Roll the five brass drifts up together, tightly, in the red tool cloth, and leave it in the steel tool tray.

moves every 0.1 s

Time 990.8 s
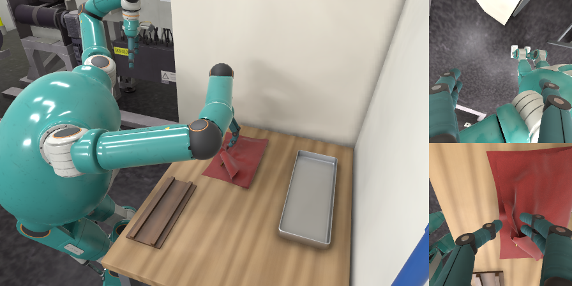C537 R504662470500600500593500462028t500495645i512539646m488542646e492609396 L421620545490599498514499401126t500575645i512426647m488426647e373592588

Ri500495500m500495500
Ri500495500m500495500
Ri500495500m500495500
Ri500495500m500495500
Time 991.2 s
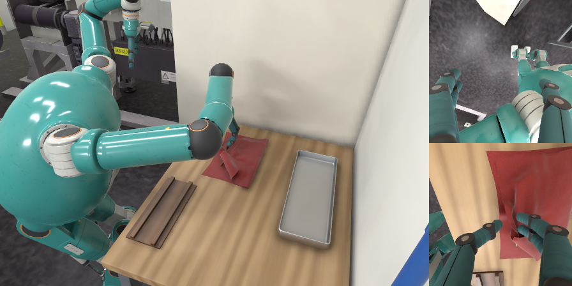C537 R504662470500600500593500462023t500495645i512533646m488536647e492609396 L421620545490599498514499401126t500575645i512426647m488426647e373592588

Ri500495500m500495500
Ri500495500m500495500
Ri500495500m500495500
Ri500495500m500495500
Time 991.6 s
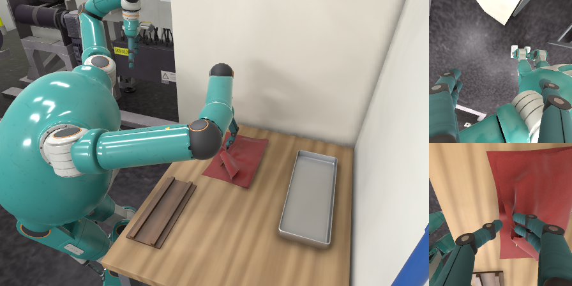C537 R504662470500600500593500462018t500495645i512528646m488531647e492609396 L421620545490599498514499401126t500575645i512426647m488426647e373592588

Ri500495500m500495500
Ri500495500m500495500
Ri500495500m500495500
Ri500496500m500495500
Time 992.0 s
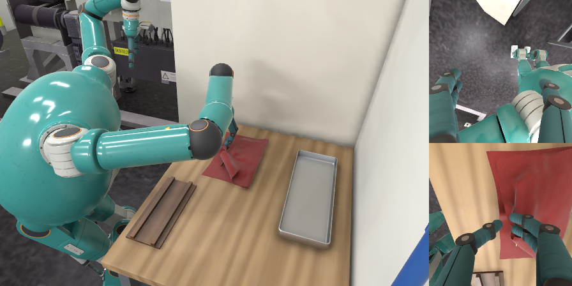C537 R504662470500600500593500462013t500495645i512523646m488526647e492609396 L421620545490599498514499401126t500575645i512426647m488426647e373592588

Ri500496500m500495500
Ri500496500m500495500
Ri500496500m500495500
Ri500496500m500495500
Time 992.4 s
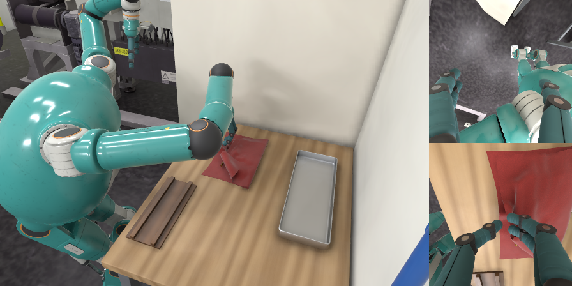C537 R504662470500600500593500462007t500495645i512518646m488520647e492609396 L421620545490599498514499401126t500575645i512426647m488426647e373592588

Ri500496500m500495500
Ri500496500m500495500
Ri500496500m500495500
Rt500496500i500493500m500492500
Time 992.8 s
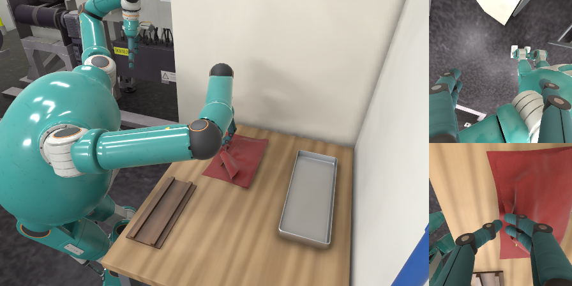C537 R504662470500600500593500462003t500495645i512514646m488515647e492609396 L421620545490599498514499401126t500575645i512426647m488426647e373592588

Rm500493500
hold
hold
hold
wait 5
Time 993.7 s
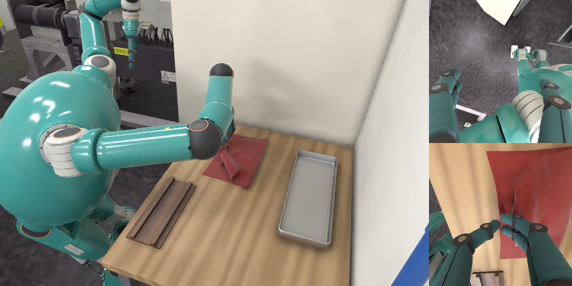C537 R504662470500600500593500462000t500491646i512508646m488508647e492609396 L421620545490599498514499401126t500575645i512426647m488426647e373592588

R501507499t500501500m500499500
R502514499t500507497i500495498m500495498
R503517499t500515493i500489495m500489495
R504515499t500521488i500483492m500483492
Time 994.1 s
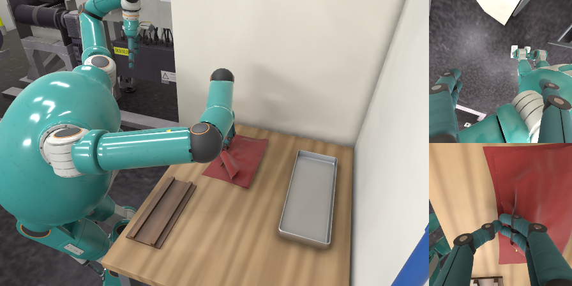C537 R505667470500600500593500462000t500496644i512505645m488505645e493612396 L421620545490599498514499401126t500575645i512426647m488426647e373592588

R507510497t500517490i500487493m500486493
R511504495t500517489i500486493m500485492
R514502494t500516490m500486493
R514501494
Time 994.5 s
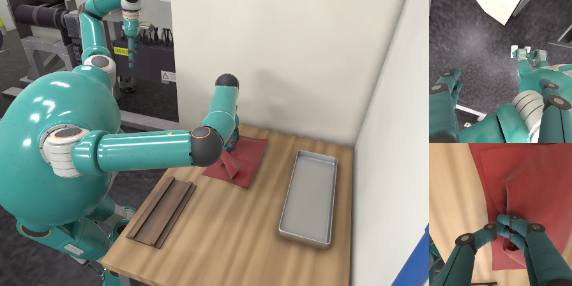C537 R509670468500600500593500462000t500499642i512502644m488502644e493614395 L421620545490599498514499401126t500575645i512426647m488426647e373592588

R514500494
R514500494
R514501494
R514501494
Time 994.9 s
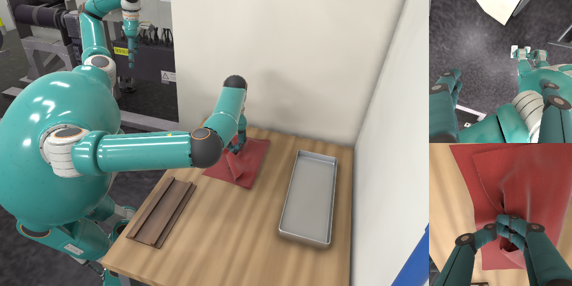C537 R515670466500600500593500462000t500499642i512502644m488502644e493614394 L421620545490599498514499401126t500575645i512426647m488426647e373592588

R514501494
R514501494
R514501494
R515501494
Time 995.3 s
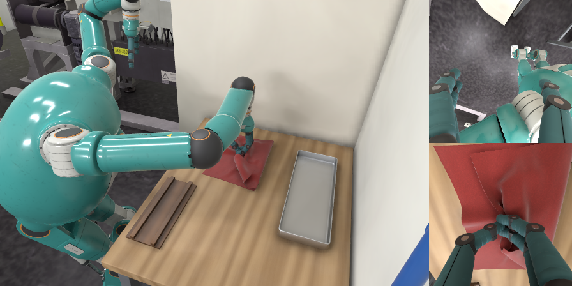C537 R521670463500600500593500462000t500499642i512502644m488502644e493614394 L421620545490599498514499401126t500575645i512426647m488426647e373592588

R515501494
R514501494
R513501495
R512501495
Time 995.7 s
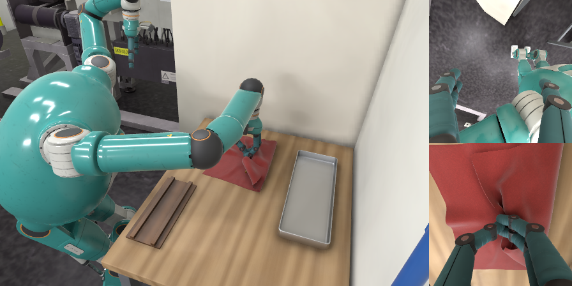C537 R527670461500600500593500462000t500499642i512501644m488502644e493615394 L421620545490599498514499401126t500575645i512426647m488426647e373592588

hold
R503501499
hold
hold
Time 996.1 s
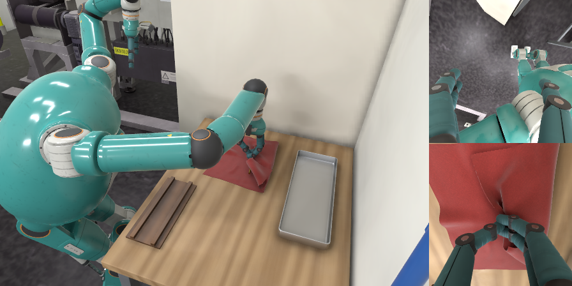C537 R529670460500600500593500462000t500499642i512501644m488502644e493615394 L421620545490599498514499401126t500575645i512426647m488426647e373592588

hold
hold
R496494502
R492488504
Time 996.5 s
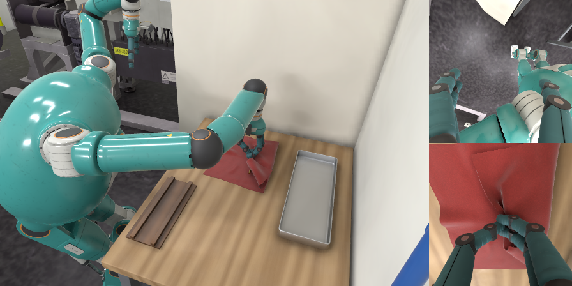C537 R529669460500600500593500462000t500499642i512502644m488502644e493614394 L421620545490599498514499401126t500575645i512426647m488426647e373592588

R492483504
R493482502
R495484502
R497487502
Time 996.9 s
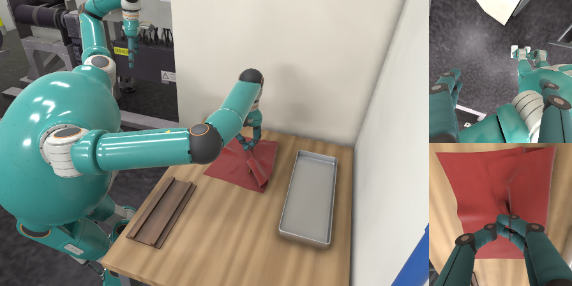C537 R526662462501600500593499462000t500499642i512502644m488502644e492610395 L421620545490599498514499401126t500575645i512426647m488426647e373592588

R498493501t500514492i500490495m500489494
Rt500508496i500495498m500494497
Rt500502499i500499500m500499500
Rt500496501i500504501m500503501
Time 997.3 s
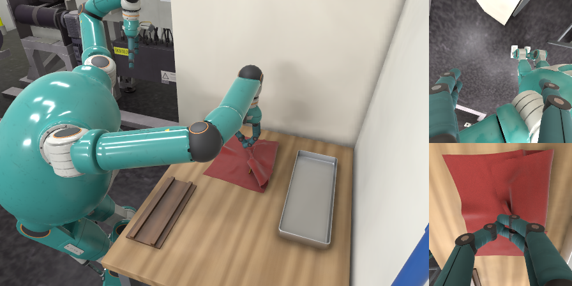C537 R525660462500600500593500462000t500498643i512503645m488503645e492610395 L421620545490599498514499401126t500575645i512426647m488426647e373592588

Rt500507493i500512502m500511502
Rt500516487i500509500m500509500
Rt500516487i500515504m500515504
Rt500511491i500518504m500518504
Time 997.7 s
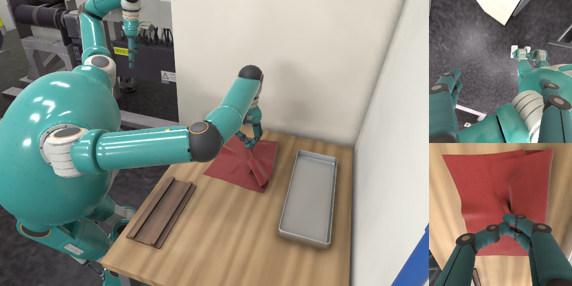C537 R525660462500600500593500462000t500508634i512514646m488513647e492610395 L421620545490599498514499401126t500575645i512426647m488426647e373592588

Rt500506495i500517504m500517504
Ri500518503m500518503
Ri500518501m500518501
Ri500518501m500518501
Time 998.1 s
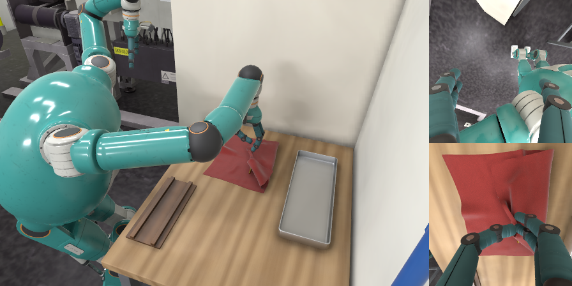C537 R525660462500600500593500462003t500515628i512535651m488534651e492610395 L421620545490599498514499401126t500575645i512426647m488426647e373592588

Rt500501497i500518500m500518500
Rt500500498i500518498m500518498
Rt500499498i500518497m500518497
Rt500499498i500518496m500518496
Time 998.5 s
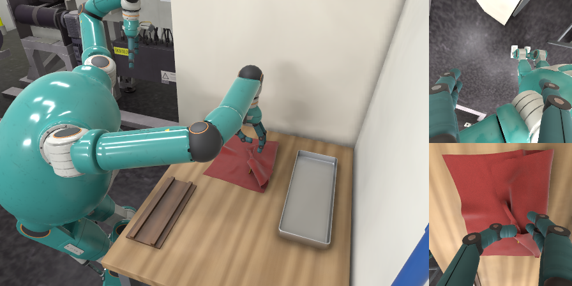C537 R525660462500600500593500462021t500515626i512553651m488553651e492610395 L421620545490599498514499401126t500575645i512426647m488426647e373592588

Rt500500497i500518495m500518495
R502500500t500501497i500518494m500518494
R509501496499500496500t500502496i500515494m500516494
R517502492497500492500i500512495m500512495
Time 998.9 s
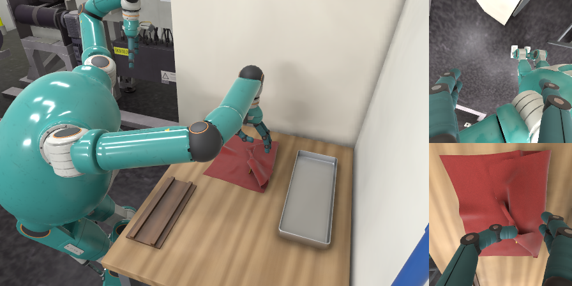C537 R527660461503600499593497462044t500515623i512576644m488576644e492610395 L421620545490599498514499401126t500575645i512426647m488426647e373592588

R522503490496500490500t500501500i500508497m500509496
R525503489495500489500t500500504i500506498m500507497
R527504488495500488500t500499506i500505498m500505498
R526504489495500488500t500498505i500505498m500505498
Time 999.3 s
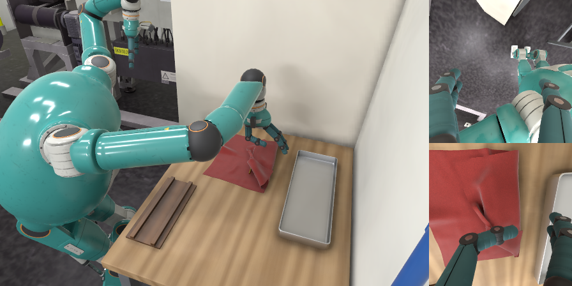C537 R538661456519598492591480463053t500516625i512585641m488586640e492609394 L421620545490599498514499401126t500575645i512426647m488426647e373592588

R526504488495500489500i500505498m500505498
R526503489496500489500i500504498
R521503491496500490500
R515503493497500492500
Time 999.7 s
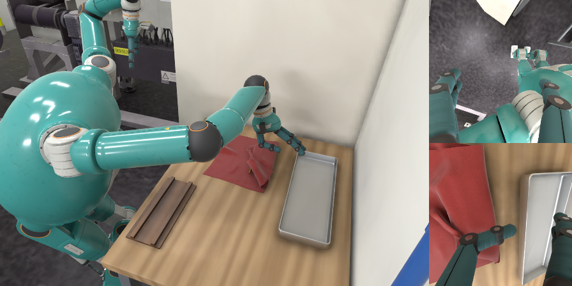C537 R550663451534593486586463465060t500514628i512590638m488591638e492609394 L421620545490599498514499401126t500575645i512426647m488426647e373592588

R508501497
hold
R500500500
hold
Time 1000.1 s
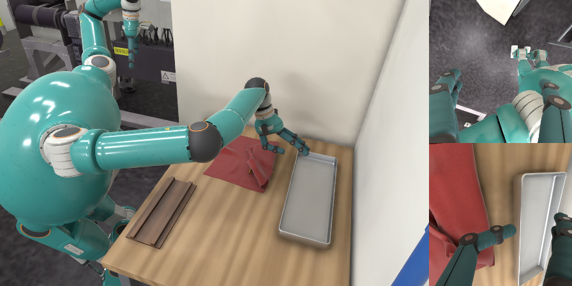C537 R552663450537592485585460465060t500514628i512591638m488591638e492609394 L421620545490599498514499401126t500575645i512426647m488426647e373592588

R500502500
R500507500
R500513500
R500516500
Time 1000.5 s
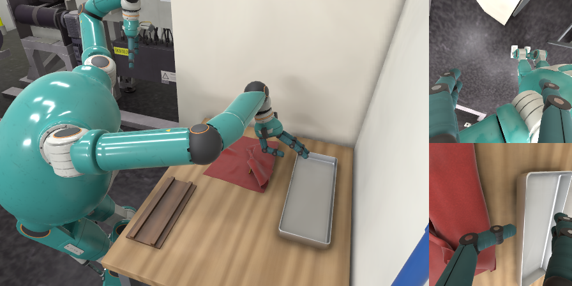C537 R552667450537592485585460465060t500514628i512591638m488591638e492611394 L421620545490599498514499401126t500575645i512426647m488426647e373592588

R500516500
R500515500
R500513500
R500508500
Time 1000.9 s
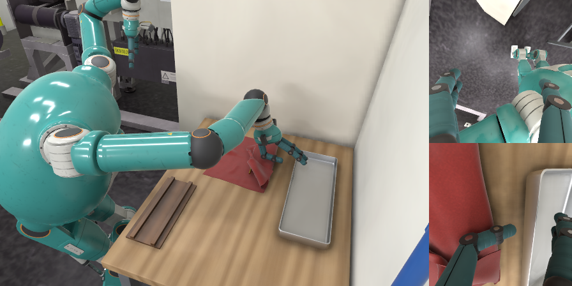C537 R552673450537592485585460465060t500514628i512591638m488591638e493614394 L421620545490599498514499401126t500575645i512426647m488426647e373592588

hold
hold
R499500500
R494501502
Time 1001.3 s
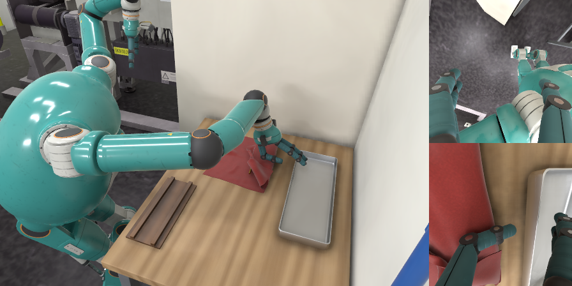C537 R551673450537592485585460465060t500514628i512591638m488591638e493614394 L421620545490599498514499401126t500575645i512426647m488426647e373592588

R488501505
R484501507
R482501507
R482501507
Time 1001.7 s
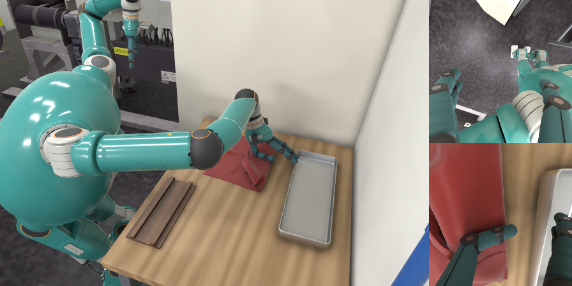C537 R544673453538591485585460465059t500515627i512591638m488591638e493614393 L421620545490599498514499401126t500575645i512426647m488426647e373592588

R482501508
R483502508499500500500t500499502
R485502507
R490501504500500500500
